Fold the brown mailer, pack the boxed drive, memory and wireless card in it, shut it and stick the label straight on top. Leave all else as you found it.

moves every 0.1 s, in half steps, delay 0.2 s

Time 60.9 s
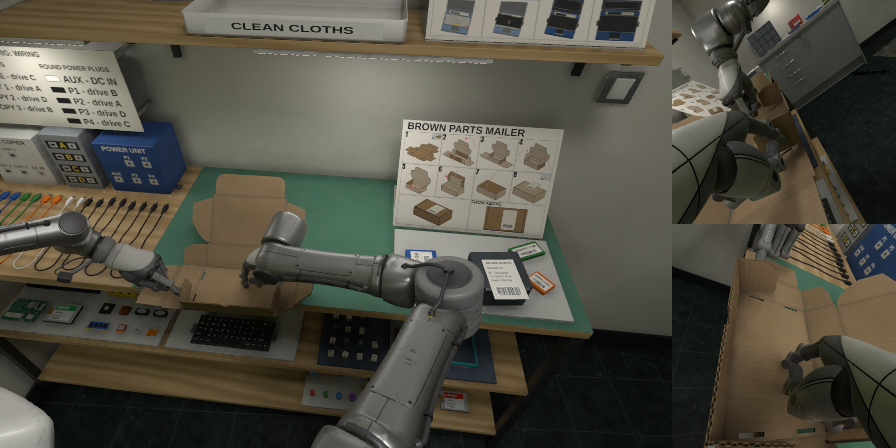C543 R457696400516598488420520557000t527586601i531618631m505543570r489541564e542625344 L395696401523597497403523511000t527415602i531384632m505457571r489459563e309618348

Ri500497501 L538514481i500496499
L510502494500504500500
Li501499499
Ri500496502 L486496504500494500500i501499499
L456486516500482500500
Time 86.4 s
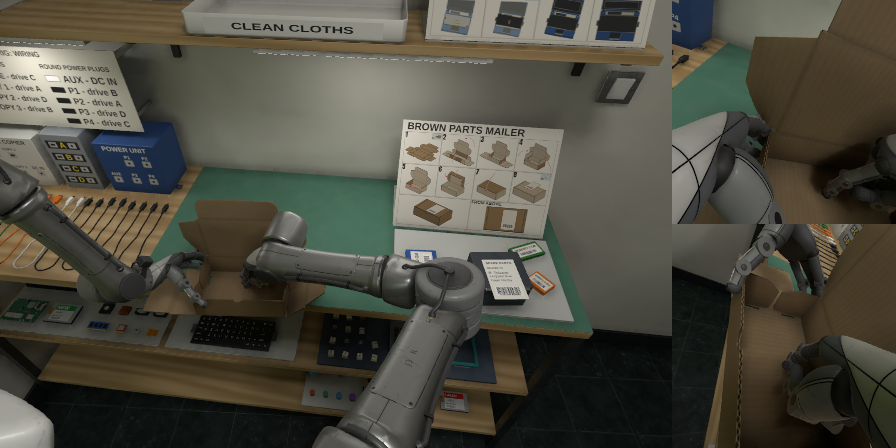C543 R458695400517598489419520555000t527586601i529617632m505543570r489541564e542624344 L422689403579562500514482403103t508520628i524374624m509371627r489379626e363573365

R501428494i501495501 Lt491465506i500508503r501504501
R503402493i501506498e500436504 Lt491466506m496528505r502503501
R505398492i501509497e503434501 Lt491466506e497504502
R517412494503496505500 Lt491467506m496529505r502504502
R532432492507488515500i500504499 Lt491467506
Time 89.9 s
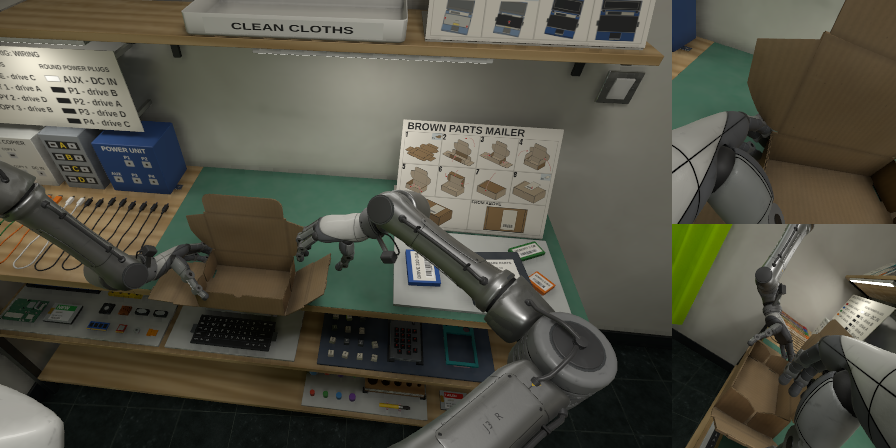C543 R493664397470595506407469519060t512513634i525592636m506586635r489586631e572623314 L423689409579562495508482402103t507523627i524375624m509373628r489382628e360575365

R535512499503492508500t500502500i500496500e500516496 Lt491481505
R535514499503492508500t500506500i500497500m500499500 Lt491481505
R535512499501494506500t500499500i500499500 Lt491482505
R534514498500494507500t500499500i500499500m501500500 L499502498t491482505i501500501
R523506500t500499500 Lt491482505
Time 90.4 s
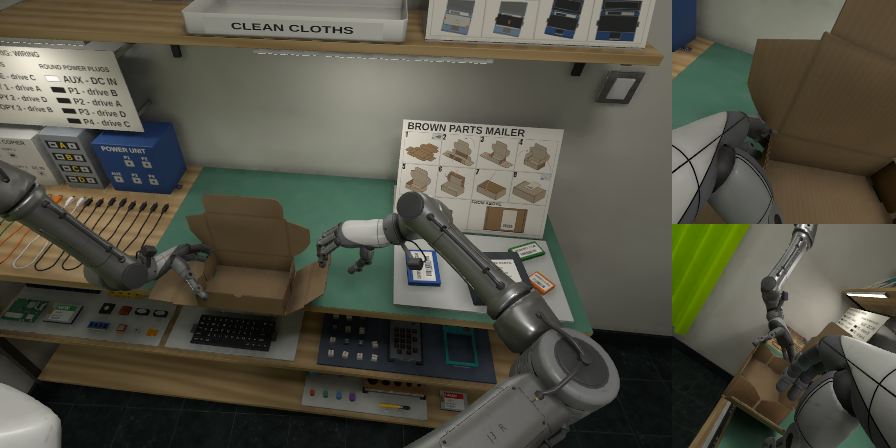C543 R502668397462592506408462513047t514520634i525583636m506583635r489583631e573627312 L423689409579562495508482402103t507523627i523375624m508373628r490382628e360575366

R509504499499498503500 Lt492479505i502501502m495523505r501506502
Lt492479505i502502501
Rm499500500 Lt492479505
R498500497 Lt492479505r501504502
R506530494502500511500 Lt492479505
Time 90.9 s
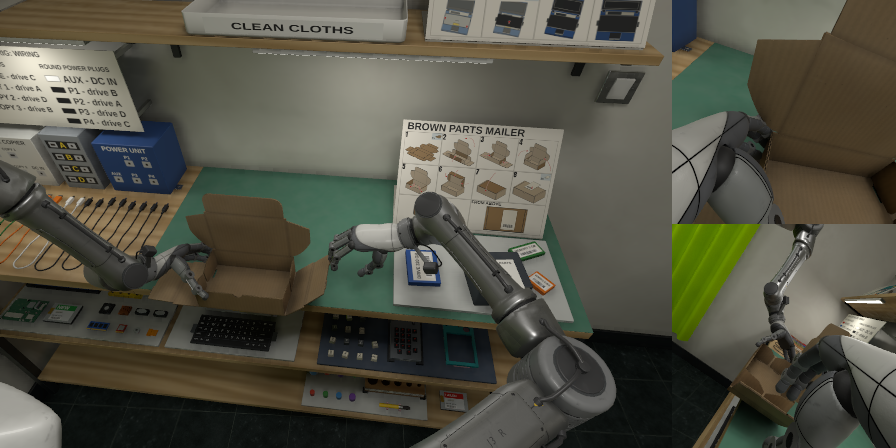C543 R506670396459591505410459511048t513519634i525582636m507583635r489583631e573629312 L423689409579562495508482402103t507523626i524375625m508374629r490383628e360575366

R514572489503502524500 Lt492480505r501503501
R500586493503502527500e486574492 Lt492480505r501502501
R469562500503502520500 Lt492480505
R438524510 Lt492480505
R421494514 Lt492480505
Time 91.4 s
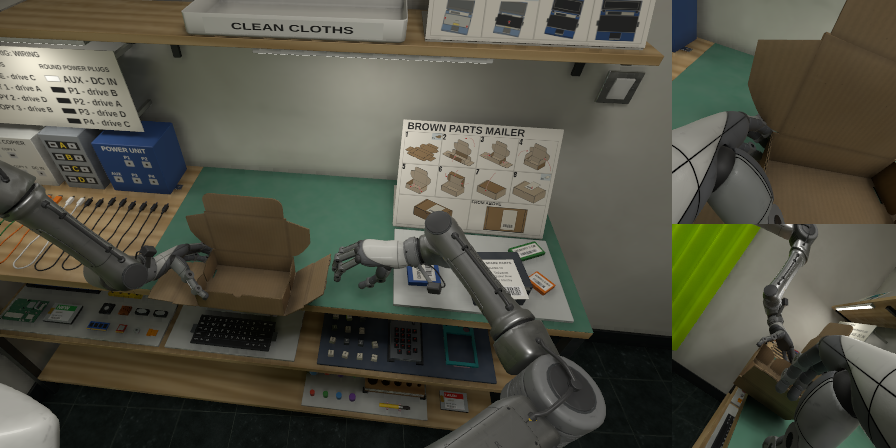C543 R506682395447584507416446511048t513519634i525582636m506583635r489583631e571641310 L423689409579562495508482402103t507522626i524375625m508373629r490382629e360575365

R413480512500500500500 Lt492480505m494524504
R410474511498500501500e479494534 Lt492480505
R414472509500500504500m500500501e477496535 Lt492480505
R414482509501500509500i500499500m500500501r500499500e471512532 Lt492480505
R418508509502500515500t500502500i500498500m501500500r500498500e463540528 Lt492480505
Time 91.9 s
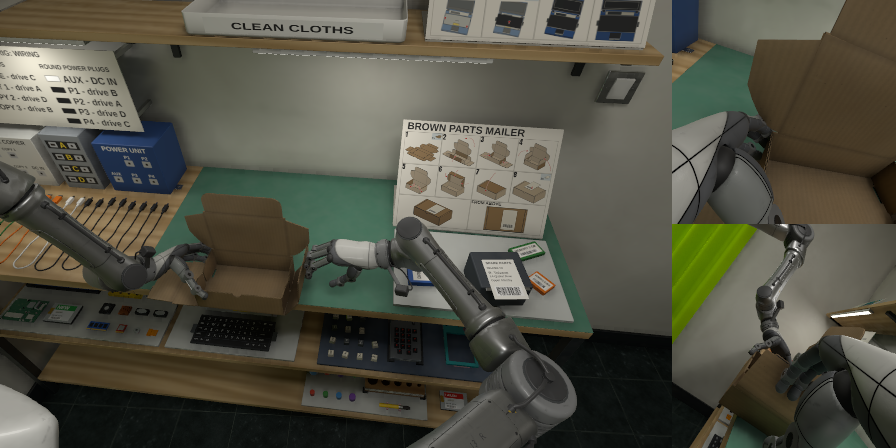C543 R486679399443582507419442511047t513519634i525582636m506582635r489583631e566642316 L423689409579562496509482402103t507522627i524375625m508373629r489382629e360575366

R430530508504500518500t501508499i500495499m500498499r500496500 Lt492480505
R451544509t501518496i499491498m500495498 Lt491480505
R471546511500502500500t502526493i499487497m500492498r499494500 Lt491480505
R485538510497502483500t502529491i498483496m500490498r499495500 Lt491480505i502502501
R490530504497500469500t502524492i499483496m500491498r500495500 Lt491480505
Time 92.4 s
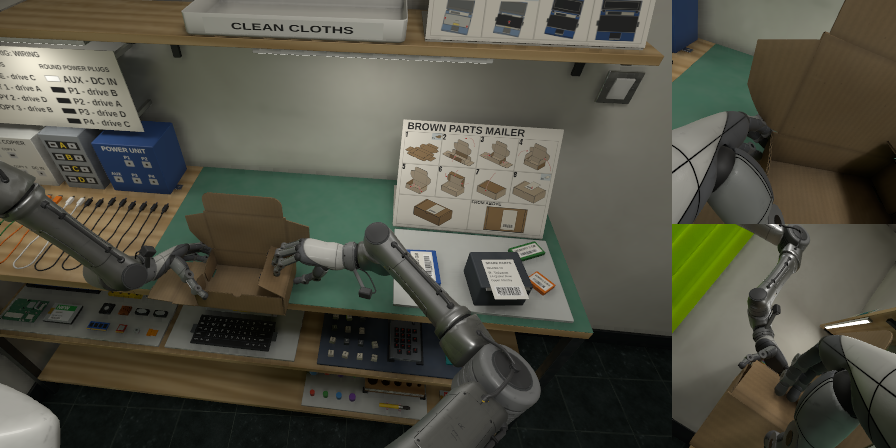C543 R469684402434575508426434509031t515531632i525577634m506579634r489579631e558652321 L423689409579562496508483402103t507522627i524375625m508373629r489382629e360575365

R488524500497500462500t500514496i499488497m500495499e498440534 Lt491480505
R486524500495500461500t499505499i499491498m500497499 Lt491480505
R487522499493500459500t498498502i499495499m499500500 Lt491480505r502504501
R487522499493500459500t497496503i500497500m500501501 Lt491480505
R490518499496496460500t498500501i500497500 Lt491479505
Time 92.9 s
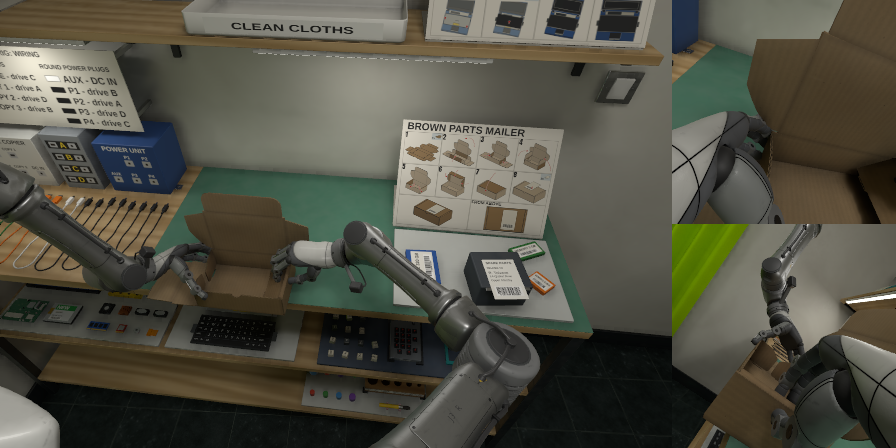C543 R470688403457590506411456512015t518542629i524572634m507573633r489574631e558638328 L422689409579562496508483402103t507522626i524374624m508372629r489381629e359576366

R496512498497494462500t500509498i500492499m500497500r500497500 Lt491479505
R499510498497490462500t501513497m500496500r500496500 Lt491479505
R499512498497488462500t501513496i499491498m500494499r500496500e460460542 Lt491479505
R499510498499490472500t501513495i499491498m500495499r500497500e466472533 L505500497t491480505
R499506498500494486500t501514495i499491498m500495499r500497500 Lt491480505
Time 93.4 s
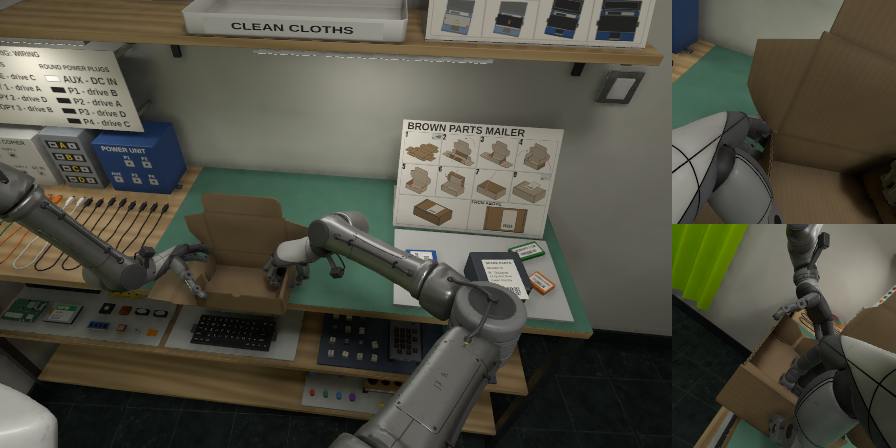C543 R469692403489599501401489508015t517540631i525570634m506571634r489571632e552625337 L422689409579562496508483402103t507522626i524374624m508372629r489381629e359575366

R502504499500498496500t501514495 Lt491479505
Rt501516495i499492499m500497500r500498500 Lt491479505
Rt501517494i499492498m500497500r500498500 Lt491479505
Rt501518493i499490497m500496499r500497500 Lt491479505
Rt501519492i499490497m500496499r500497500 Lt491480505
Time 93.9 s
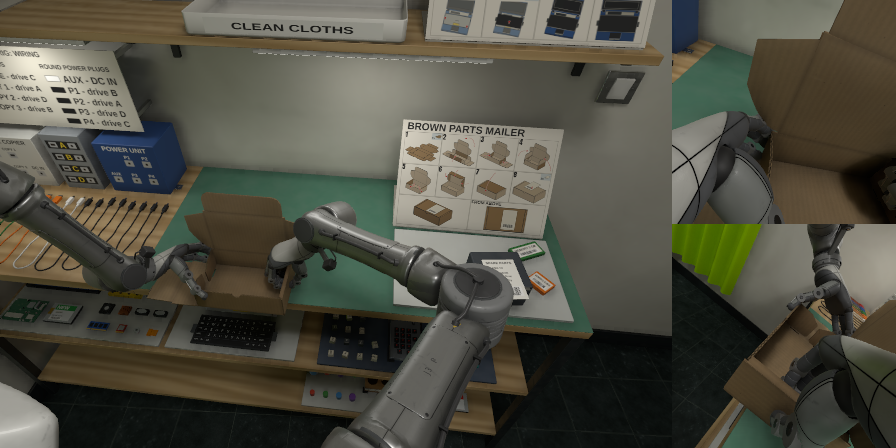C543 R470693403498600500400498504006t518543630i524565634m506565633r489567632e550623339 L422689409579562496508483402103t507522626i524374624m508372629r489381629e359575366

Rt502520491i499489497r500497500 Lt491480505
Rt502522490i499488496m500496499 Lt491479505
R498502497t502523490 Lt491479505
Rt502524489i499488496 Lt490479505
R496500498t502525488i498487495m499496498 Lt490479505
Rt503526487i498486495m499495498 Lt490479505
Rt503526486 Lt490479505
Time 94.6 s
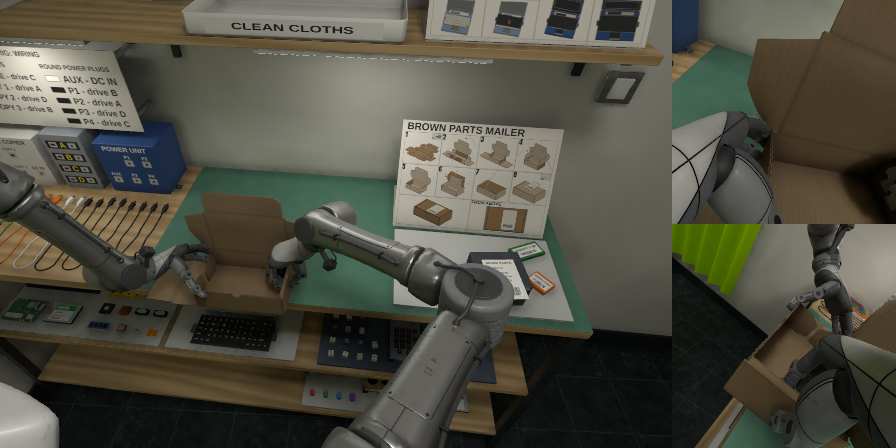C543 R470692403498600500400498504004t518544631i524564634m506564633r489563632e550623339 L422689409579562496508483402103t507522626i524374624m508372629r489381629e359575366

Rt503528485i499485494 Lt490479505
Rt503529485 Lt490479505
Rt503529484i498484494m500494498 Lt490479505
Rt503530483i497483493 Lt490479505m494524504
Rt504531482 Lt493486504i501502501m497517504r501502501
Rt504532482m500494497 Lt498496501i500501500m499505501r500501500
Rt504532481i498482492 Lt500501500i500499500m500499500r500499500
R497500499t504533480i498481492m500493497 Li500499500m499500500r500499499
Rt504534480 Lt500502500i500500499m499501500
Rt504533480 Lt500502500i500500499m499501500r500499499
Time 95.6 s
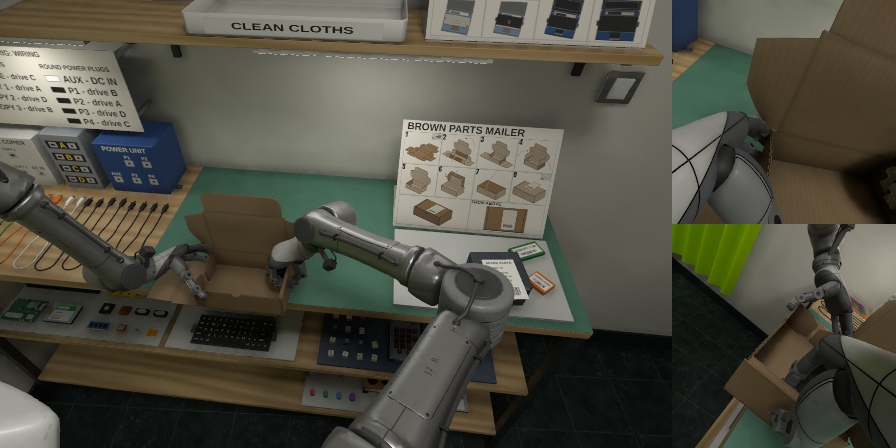C543 R470692403498600500400498504003t518545630i523564634m506564634r489563632e550623339 L422689409579561495508482402103t507523626i524372623m509369628r489380628e359575366

Rt504533480r500494498 Lt499504499i500497497m499499498r500497498
Rt504533480 Lt499508494i501491492m498495492r500492494
Rt504533480r500496498 Lt499509490i501486488m498494490r501486489
Rt504533480r500498499 Lt500509489i502486488m497491486r500481482
Rt503533480 Lt500506491i502489490m498491486r500487488
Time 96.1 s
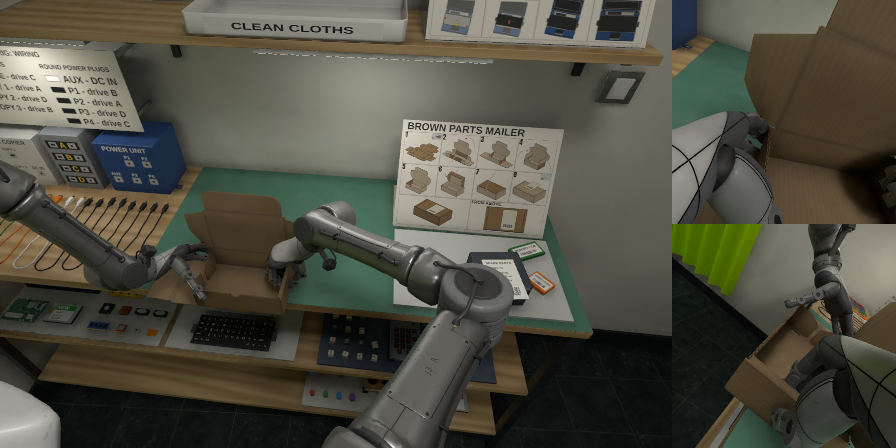C543 R469692403498600500400498504003t518545630i522565634m506564634r489562631e550623339 L423689409579561494508481402103t506534620i524363615m507364620r489371621e360575366

Rt503533480r500496499 Lt500506493i501497499m499494494r500492492
Rt503533480 Lt500507492i500502503m501499500
Rt503533480 Lt500508492m501501504r500499499
Rt503533480r500498499 Lt500508492i500503503
Rt503533480r500499499 Lt500505495
